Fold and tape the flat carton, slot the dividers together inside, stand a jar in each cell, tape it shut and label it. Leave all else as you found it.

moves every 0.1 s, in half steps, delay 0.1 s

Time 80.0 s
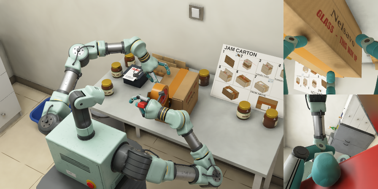C541 R473768549412492546484598487028t500500637i476486588m531479569e554822483 L508792617546589496424541550092t500555646i544473646m452473647e413736601

R526460553474498511500t500500499m447524452
R535430571464498518500m447523452 Li512508500
R539416579459498520500t500501499m448523451
R541412580457500522500m449522451 Li513507500
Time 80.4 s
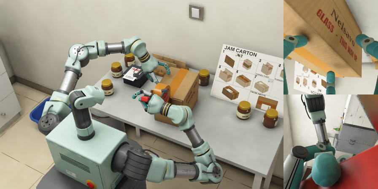C541 R477764556412492548475592471028t500500636i476486588m531479569e555820486 L508792617546589496424541550092t500555646i545473646m452473647e413736601

R534418564463500519500m447523452
R512440521481500510500t500499501m448523451 Li513507500
R486464474503500497500t500499500m449522451
R467484437517498489500m447524452 Li513508500
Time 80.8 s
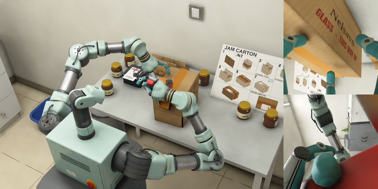C541 R482753565413491549465581453028t500500636i476486588m531479569e557810495 L508792617546589496424542550093t500555646i546472646m452473647e413736601

R468488420523498483500m446523452 Li513508500
R489470413522498485500m448523451
R516448410522500485500m449522451
R540426409519500488500m446523452
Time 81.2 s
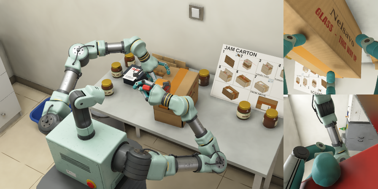C541 R479751553413492548470587461028t500500636i476486588m531479569e559809492 L508792617546589496424542550094t500555646i548472646m452473647e413736601

R548422415517500489500m448524451
R537440437513498490500m449522451
R519464465t500500501m447524452e510488490
Rt500501500m446523452
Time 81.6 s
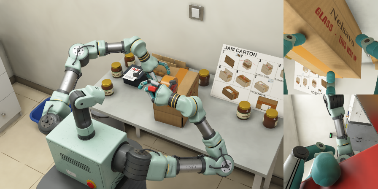C541 R486741541413492548474591468028t500500636i476486588m531479569e564802484 L508792617546589496424542550095t500555646i549473646m452473647e413736601

Rm448523451 Li510507500
Rt500500499m449522451
Rt500500499m446523452
Rt500499500m448524451 Li509507500
Rt500501498m449522451
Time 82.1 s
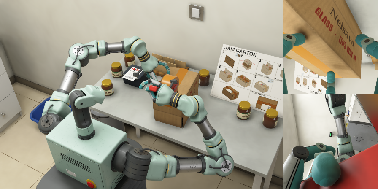C541 R486740540412492547474591469028t500500635i476486588m531479569e564802484 L508792617546589496424542550095t500555646i549473646m452473647e413736601

R496496498t500500501m447524452
Rm446523452 Li508507500
Rm448523451
Rm449522451
Rm446523452 Li508507501
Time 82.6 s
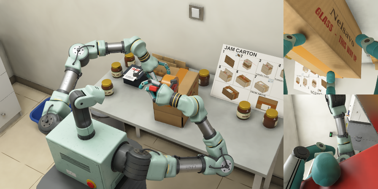C541 R486740540412492547474591469028t500500636i476486588m531479569e564802484 L508792617546589496424542550094t500555646i549473646m452473647e413736601

Rm448524451
Rm449522451
Rm447524452
Rm446523452
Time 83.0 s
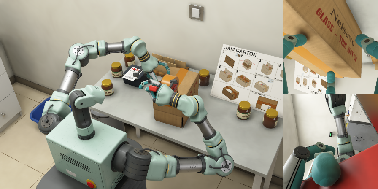C541 R486740540412492547475591469028t500500636i476486588m531479569e564802484 L508792617546589496424542550093t500555646i547473647m452473647e413736601

R496490498m448523451 L496506496
R496474498m449522451e500480503 L496492496e507482499
R496458498t500499500m446523452e500462503 L496474496i510506500e507462499
R496446498m448524451e500450500 L496458496e507448499
R496448498m449522451e499450499 L494452497i503501499e504450499
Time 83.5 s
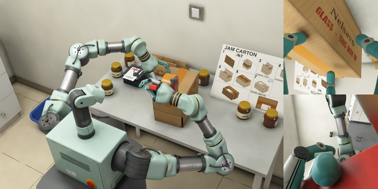C541 R486737540412491547474591469028t500500636i476486588m531479569e564800485 L508791617545589496424541550095t500555646i552477648m452473647e413734600

R494462497t500500501m447524452 L494462497i494495499e504466499
Rm446523452 L494478497i492494499
R494490500500502497500m448523451
Rm449522451
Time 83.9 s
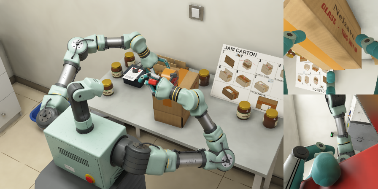C541 R486731540412492547475592469028t500499637i476486588m531479569e564793484 L508785617545589497424540551095t500555646i551475646m452473647e413727600

Rm446523452 Li499499500
Rt500500499m448524451
Rm449522451
R496498498t500501499m447524452 Lt500501500i501499500m499499500
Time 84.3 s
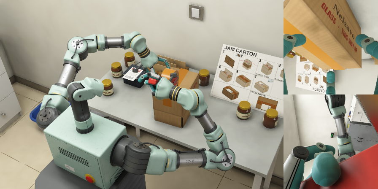C541 R486731541413492548474591468028t500500637i476486588m531479569e564793484 L508785617545589497424540551094t500555646i548473646m452473647e413727600

R504522518492504486500t500501499m446523452 L491482503
R513556546479508473500m448523451 L484462507
R528586567467514460500t500499501m449522451 L473446509
R540606573459518454500t500499500m446523452 L466442508
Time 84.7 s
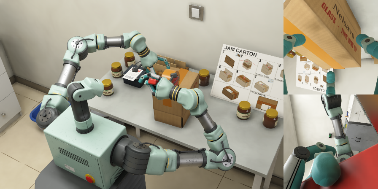C541 R487734543413497549477591465028t500500636i476486588m531479569e565792484 L507783617545589497424540551096t500556646i548472646m452472647e412726600

R554612568456520451500m448524451 L457448508
R565616557454522452500m449522451 L450458503
R578614544453524454500m447524452 L441470499
R587614533454524455500m446523452 L431482494
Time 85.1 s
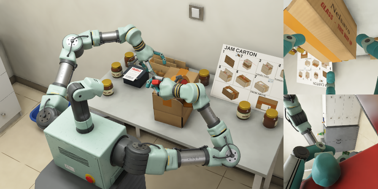C541 R494752554420528554493584446028t500500636i476486588m531479569e568784480 L502775619545589497424540551096t500556646i548472646m452472647e407722599

R596610519454524458500m448523451 L425490491
R602606508456524459500m449522451 L422494491
R608600494456526462500t500500501m446523452 L424494490
R611594482454526464500m448524451 L424496490
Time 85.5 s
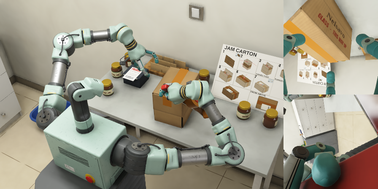C541 R509771559435556552501569427028t500500636i476486588m531479569e571777475 L492773618545589498424540551096t500556646i548472646m452472647e396720600

R614588471454528467500m449522451 L424494490
R615584461454528469500m447524452 L424496490
R616578450454528472500m447523452 L422496491
R614572440455528474500m448523451 L422496491
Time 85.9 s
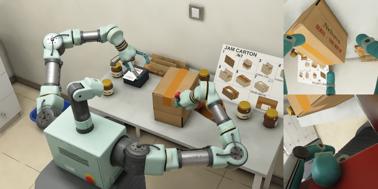C541 R527787555452576543499549413028t500500637i476486588m531479569e572772469 L480773617545589497424540551096t500556646i548472646m452472647e385719600

R613566433457528475500m449522451 L422496491
R609562429459528478500m447524452 L424494490
R583546439466522482500m446523452 L439496492
R550526460m449522451 L461496494
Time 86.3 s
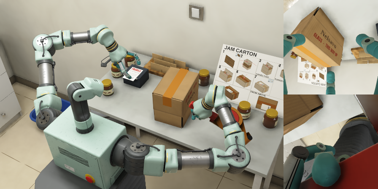C541 R546799546466589530489528405028t500500637i476486588m531479569e573768461 L469773616545589497424540551096t500556646i548472646m452472647e373720599

R520510481489506491500t500501499
Rm446523452
Rt500500501m448524451
R497494500t500499500m449522451
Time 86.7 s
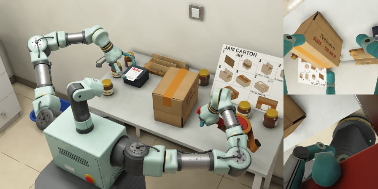C541 R553803541471593524484520403028t500500636i476486588m531479569e573767459 L464772615545589497424540551096t500556646i548472646m452472647e369721598

R496494498497500494500
Rm446523452
Rm448524451
R497494500m449522451 L496498498
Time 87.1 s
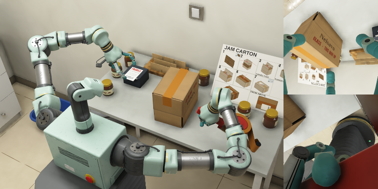C541 R553803541472593523484519403028t500499636i476486588m531479569e573767459 L464772615545589497424540551096t500556646i548472646m452472647e369721598

hold
Rm446523452
Rm448524451
Rm449522451 L496496498
hold
Rm446523452
Rt500501500m448524451 L496498498 B501499500
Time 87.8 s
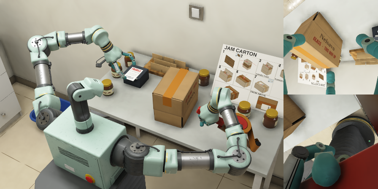C541 R553803541472593523484519403028t500499636i476486588m531479569e573767459 L464772615545589497424540551096t500556646i548472646m452472647e369721598

R497494497497500497500t500500501m449522451 B509494502
B521486506
Rm446523452 B534478510
R511504506t500501499m448524451 B542472512
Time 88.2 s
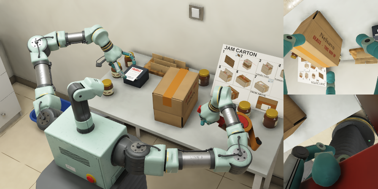C541 R555802542472593523485519403028t500500637i476486588m531479569e577767463 L465772616545589498424540551096t500556646i548472646m452472647e372721600

Rm449522451 B545469512
B543471511
Rm446524452 B536476510
Rt500499501m448524451 B525483507
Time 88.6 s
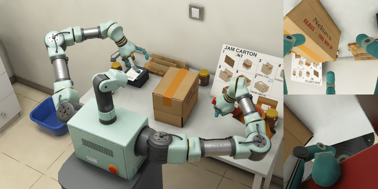C541 R574804557470593521488518402028t500500636i476486588m531479569e597767477 L483773628544590499422539548096t500556646i548472646m452472647e388721607

Rt500499500m449522451 B511492504
hold
R492492494500500494500m446524452
Rm448524451
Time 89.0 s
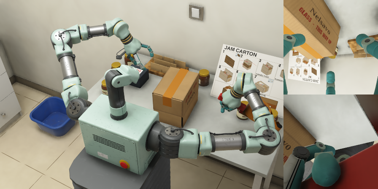C541 R580803562470593521490518402028t500500636i476486588m531479569e604767482 L487772631545589500421540547096t500556646i548472646m452472647e391721609

Rm449522451
hold
Rm446524452
Rm448524451
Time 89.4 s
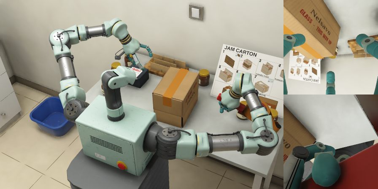C541 R579803562470593521490519402028t500500636i476486588m531479569e604767482 L487772631545589500421540547096t500556646i548472646m452472647e393721609

Rm449522451
hold
Rm446524452
Rt500501500m448524451
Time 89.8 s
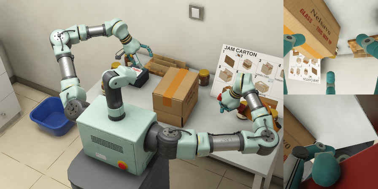C541 R579803561470593521490519402028t500500636i476486588m531479569e604767482 L486772631545589500421540547096t500556646i548472646m452472647e392721609

Rt500500501m449522451
hold
R497512497m446524452 L503508494494504494500
R499550496t500501499m448524451 L517528486480512485500
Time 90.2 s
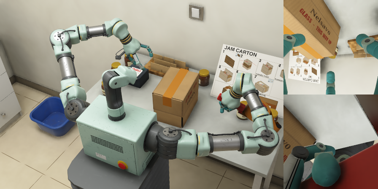C541 R579803562470593521490519402028t500500637i476486588m531479569e604767482 L487772631545589500421540547096t500556646i548472646m452472647e393721609

R499586496t500501500m449522451 L532552481468518475500
R500604497t500501499 L540568478455522465500
R500600497m446524452 L537578484450520457500
R500584497499502496500t500499501m448524451 L527580493447516448500
